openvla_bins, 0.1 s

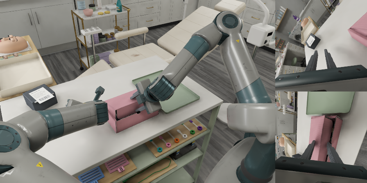R -8 54 971, -36 25 90, 39 91 -10, 50. L -278 76 904, -57 3 82, 77 36 52, 28. Base. Camera 1597, 1 -80 -60

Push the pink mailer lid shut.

129 128 127 117 132 122 109 118 126 135 120 125 140 67 128 128 128
